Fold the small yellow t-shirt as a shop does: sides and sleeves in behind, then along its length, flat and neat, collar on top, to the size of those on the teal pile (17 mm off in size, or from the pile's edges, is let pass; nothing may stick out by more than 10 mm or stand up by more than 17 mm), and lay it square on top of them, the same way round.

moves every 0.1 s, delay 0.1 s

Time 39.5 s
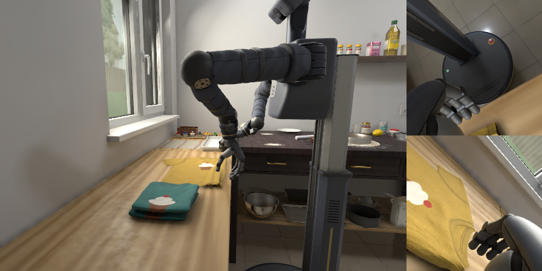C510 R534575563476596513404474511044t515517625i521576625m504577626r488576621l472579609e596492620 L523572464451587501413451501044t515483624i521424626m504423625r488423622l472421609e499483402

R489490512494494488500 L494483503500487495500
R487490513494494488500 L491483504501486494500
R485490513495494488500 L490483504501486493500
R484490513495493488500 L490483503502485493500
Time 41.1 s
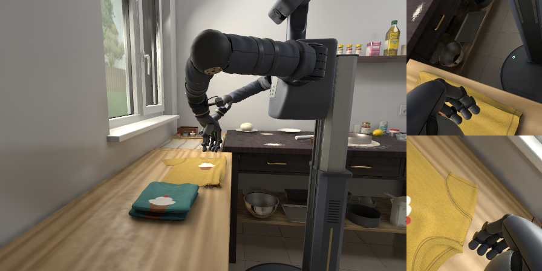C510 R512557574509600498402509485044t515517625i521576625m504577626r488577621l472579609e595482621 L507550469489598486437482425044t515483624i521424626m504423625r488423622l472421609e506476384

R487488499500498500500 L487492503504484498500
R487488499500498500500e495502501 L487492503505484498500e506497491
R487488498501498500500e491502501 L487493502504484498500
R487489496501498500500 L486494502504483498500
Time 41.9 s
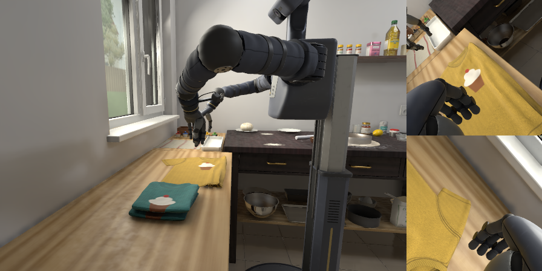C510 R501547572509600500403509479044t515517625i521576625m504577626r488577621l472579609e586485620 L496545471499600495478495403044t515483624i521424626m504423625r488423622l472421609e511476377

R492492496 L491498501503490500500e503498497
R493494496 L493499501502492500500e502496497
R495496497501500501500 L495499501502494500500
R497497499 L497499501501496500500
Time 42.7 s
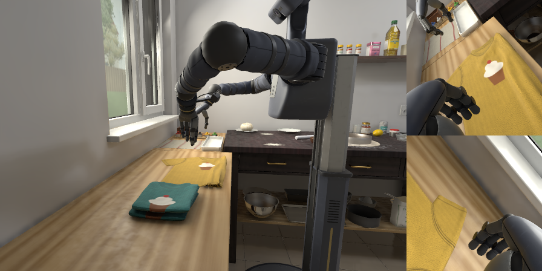C510 R497544570508600502403508479044t515517625i521576625m504577626r488577621l472579609e583486620 L492544472500600500496500400044t515483624i521424626m504423625r488423622l472421609e512475376

hold
hold
R500501500 L500500500500499500500
R500502499 L499501500500497501500
R499503499501501500500 L497504500500494501500
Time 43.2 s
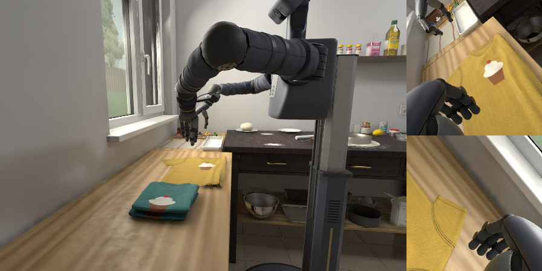C510 R497544570508600502403508479044t515517625i521576625m504577626r488577621l472579609e583486620 L491544472500600500497500400044t515483624i521424626m504423625r488423622l472421609e512475376

R498505499501502501500 L496506500500491501500
R497507498502503501500 L494507500500488502500
R497509498502503501500 L493508500500486503500
R496511498503504501500 L492511500499484503500
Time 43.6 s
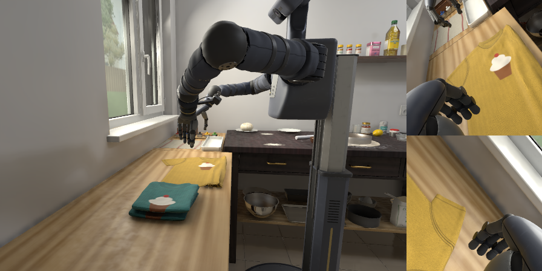C510 R496546569507600504402508482044t515517625i521576625m504577626r488577621l472579609e581488620 L489547472497600500512500401044t515483624i521424626m504423625r488423622l472421609e512475376

R496513497503505502500 L492513500499482503500
R495513497503505502500 L491513500499481503500
R496513497503504502500 L491513501500481503500
R496513498503504502500 L491513501499481503500
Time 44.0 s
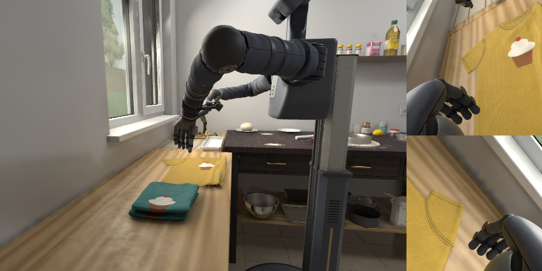C510 R494552568505600507401506489044t515517625i521576625m504577626r488577621l472579609e577492618 L485552472494600497537500407044t515483624i521424626m504423625r488423622l472421609e512479377

R496514498502504502500 L491513500499481503500e496516507
R496514498502504501500 L491513500499482503500
R496513498503504501500 L492514501499483502500
R496513497503504502500 L493513501499483502500
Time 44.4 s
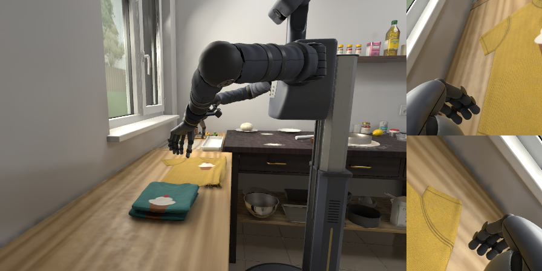C510 R492558568504599511400504495044t515517625i521576625m504577626r488577621l472579609e574496617 L481558473491599494561500421044t515483624i521424626m504423625r488423622l472421609e510487380

R497513497502504502500 L493513500499484503500
R497513498502504501500 L494514500498484503500
R497514499502503501500e492505496 L495514500498485502500
R497514498502503501500e493506496 L496513500499485501500
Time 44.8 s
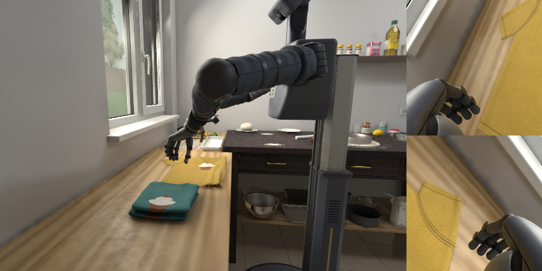C510 R491564567503599514400502501044t515517625i521576625m504577626r488577621l472579609e571499615 L479564473490599489578501438044t515483624i521424626m504423625r488423622l472421609e508494385

R497513498502503502500 L495513500499486501500
R498514497502503502500 L496514500498486502500
R498514499502503501500 L497514500498486502500
R497514499502503501500 L497514500499486501500e496512516
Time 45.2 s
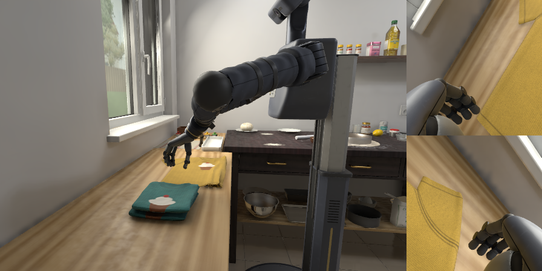C510 R489570566501599517400500506044t515517625i521576625m504577626r488577621l472579609e569504613 L477570472491598485590502456044t515483624i521424626m504423625r488423622l472421609e507501391

R497514499502503501500 L496514500499486501500
R497515498502503501500 L497515500498486501500
R498514498502503502500 L498514500498487501500
R498513499501503502500 L498514499499489501500
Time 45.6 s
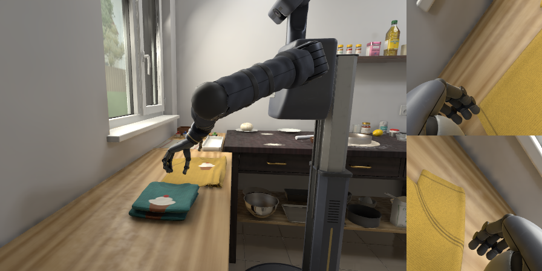C510 R488576566500598520401498510044t515517625i521576625m504577626r488577621l472579609e566508610 L475576472493598481597502476044t515483624i521424626m504423625r488423622l472421609e506506398

R499513499501502501500 L498513499499491501500
R499512499 L499512500499495501500
R500511499 L500511500
R500509500 L500509500
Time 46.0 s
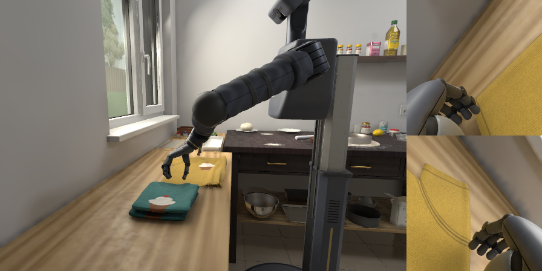C510 R487581565500598521401497513044t515517625i521576625m504577626r488577621l472579609e566511609 L475582472494598479599504487044t515483624i521424626m504423625r488423622l472421609e506510401

R500507500 L500506500
R500504500 L500505500
R500503500 L500504499
R500502500 L500502499500499500500
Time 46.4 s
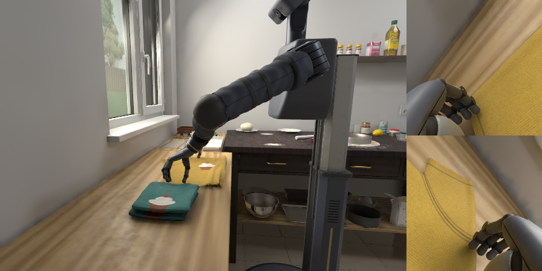C510 R487584565499598521401497513044t515517625i521576625m504577626r488577621l472579609e566512608 L475584472494598479599504486044t515483624i521424626m504423625r488423622l472421609e507511401

L500501499e498497501
R500500499500501500500
hold
R500500500
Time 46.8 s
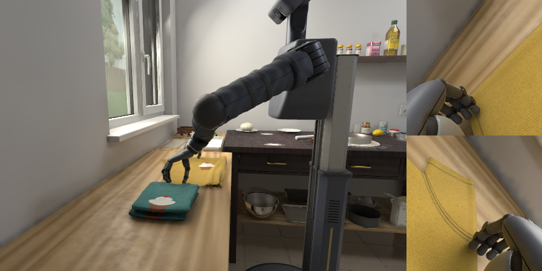C510 R487585565500598521401497513044t515517625i521576625m504577626r488577621l472579609e565513608 L475585472494598479599504487044t515483624i521424626m504423625r488423622l472421609e506511402

hold
hold
R500501502 L500501500
R500502503
R500502502 L501502499
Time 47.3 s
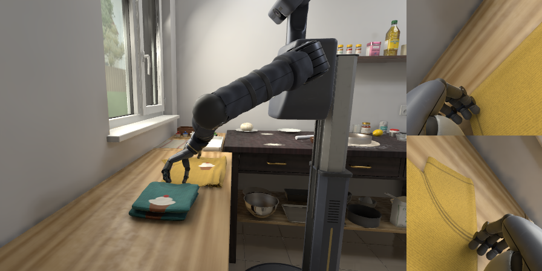C510 R487585566500598521401497513044t515518625i521576625m504577626r488577621l472579609e566513608 L474585472494598479599504487044t515483624i521424626m504423625r488423622l472421609e506511402

R500502501 L501502499
L500502500
hold
R500502500
Rt500499500
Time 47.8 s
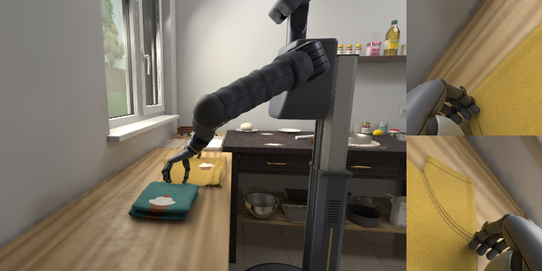C510 R487585566500598521401497513044t515518624i521576625m504577626r488577621l472579609e566513608 L475585472494598480599504487044t515483624i521424626m504423625r488423622l472421609e506511402

hold
R501502500t500505500i500495500m500494500r500495500l500495500 Lt500495500i500506500m500505500r500506500l500506500
R502502500 L502502499
R503502500i500495500m500494500r500495500l500495500 L503502499m500505500r500506500l500505500
R503502500t500505500i500495500m500494500r500495500l500495500 L503502499t500496500i500506500m500505500r500506500l500505500
R503502500i500495500m500494500r500495500l500495500 L503502499t500496500i500506500m500505500r500506500l500505500
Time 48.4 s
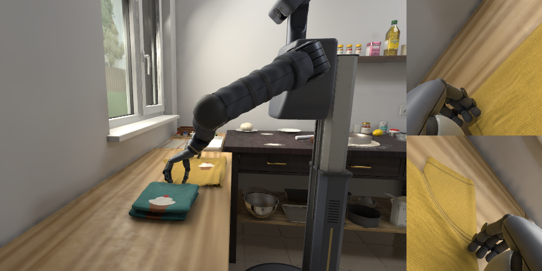C510 R488585566500598521401497513034t515522624i521571625m504570626r488571621l472573609e566513608 L475585472493598480599504487035t515479624i521428626m504429625r488429622l472427609e507511402

R503502500t500504500i500494500m500494500r500495500l500495500 L504502499t500496500i500506500m500505500r500506500l500505500
R503502500t501505500i500494500m500494500r500495500l500495500 L504502499t500496500i500507500m500505500r500506500l500505500
R503502501t501505500i500494500m500494500r500495500l500495500e500497502 L503502499t500496500i500507500m500505500r500506500l500505500
R504502501t501505500i500494500m500494500r500495500l500495500 L503502499t500496500i500507499m500505500r500506500l501505500
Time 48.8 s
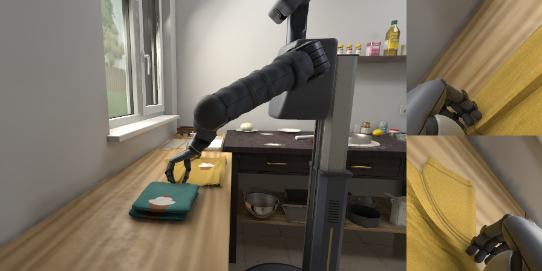C510 R489585566500598521401497513022t514526624i521565626m504562626r488565622l472567609e567512609 L477585471493598480599504487024t515474624i521435626m504435625r488437622l472434609e507512401

R503502500t500505500i500494500m500494500r500495500l500495500 L504502499t500495500i500507499m500505500r500506500l501505500
R503502500t500505500i500494500m500494500r500495500l500495500 L504502500t500495500i500507500m500505500r500506500l500505500
R504502500t500505500i500493500m500494500r500495500l500495500 L504502500t500495500m500505500r500506500l500505500
R504502500t501506500i500493500m500493500r500495500l501495500 L504502499t500495500i500506500m500505500r500506499l500505500
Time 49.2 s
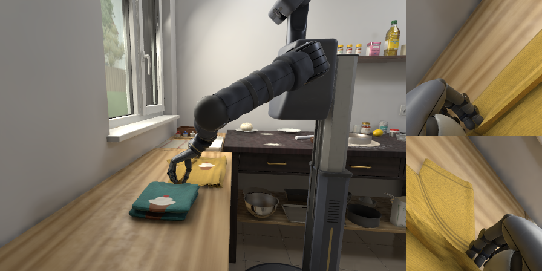C510 R490585566499598521401497513010t515532625i521558626m504555626r488558622l472560609e567512609 L478585471493598480599504487011t515469624i521443626m504441625r488445622l472440609e507512401

R504502500t500506500i500492499m500493499r500495500l501495500 L504503499t500495500i501507499m500505500r500506499l500505500
R504502500t500506500i500492498m500494499r500495500l500495500 L504503499t500495500i501507499m500505500r500505500l500505500
R504503500t500507499i500493498r500495500l500495500 L504503499t500494500i500507499m500505500l500505500
R503503500t501508498m501496498r500494500l500494500 L503503499t500493499i500502499m500506499r500502500l500505500
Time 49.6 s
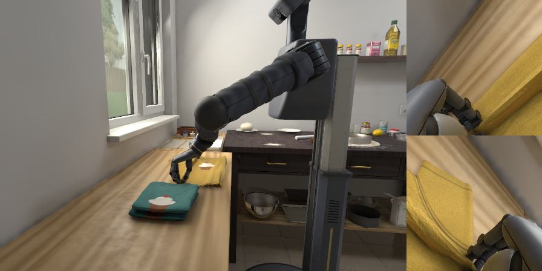C510 R492585565499598521401496513002t515535626i522553626m503550627r488552622l472554609e568512609 L479585471493598480599504487002t515465625i522448626m504447626r487452622l472447609e507512401

Rt502523491i498486494m502491495 Lt500495499m500506499
R502503500t504536483i497479491m502487493 Lt501485495i499509497m500504497
Rt505541479i497476489m501485492 Lt503472488i498517493m500507495
Lt505460479i497523489m501511493
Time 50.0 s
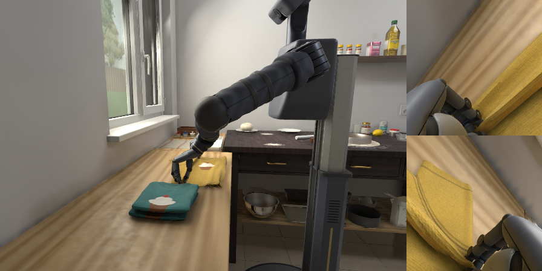C510 R492585565499598521401496513001t514536625i521552626m503550627r488547622l472549609e568512609 L479585471493598480599504487000t515463625i521448626m504449626r487453622l472451609e507512401

Li498524489
Lt506461479
hold
hold
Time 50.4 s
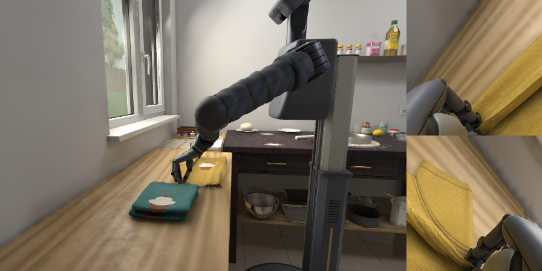C510 R492585565499598521401497513000t515535625i521551626m505551627r488547622l472549609e568512609 L480585471493598480599504487000t515463625i521449626m506449625r487453622l472451609e507512401

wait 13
R501501501 L501502500500501499500
R502500501500500499500 L502501500500501498500
R503498500500500497500 L502499500500500497500
R504494500500500496500 L503497499500500496500
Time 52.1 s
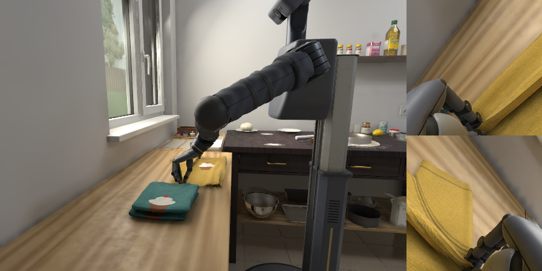C510 R493585565501598521401499513001t515535625i521551626m505551627r488548622l472549609e568511610 L480585471496598480599502487000t516463625i521449626m506449625r487453622l472451609e507512400

R506491500500501495500 L503494499500501495500
R508489499500501494500 L504492499500501494500
R509486499501501493500 L505491498500501493500
R510484499501501492500 L506490498500502492500
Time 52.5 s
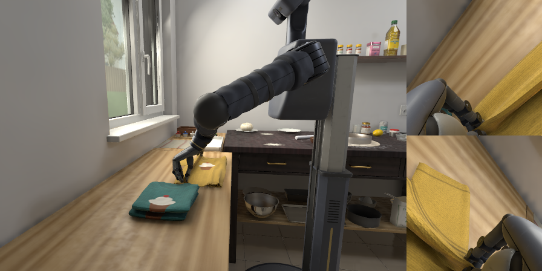C510 R497580565510597521401507515001t515535625i521551626m505551627r488547622l472549609e567509611 L482582470504598480599493486000t516463625i521449626m506449625r487453622l472451609e507510398

R512484498500502491500 L506489499500502491500
R513484498500502490500 L507489499500502491500e497488496
R513484498501502490500 L508489499501502491500
R513483498500502491500 L508489499501502491500
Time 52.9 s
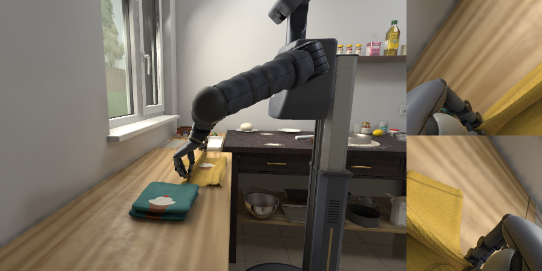C510 R503573564524595521404520517001t515535625i521551626m505551627r488547622l472549609e566506611 L486577470516597480596480482000t516463625i521449626m506449625r487453622l472451609e506505396

R514483497500502491500 L509490499500502490500
R515483498501502491500 L509490499500502491500
R515484498501503491500 L508490499500503492500
R514484498500503492500 L508490499500503492500
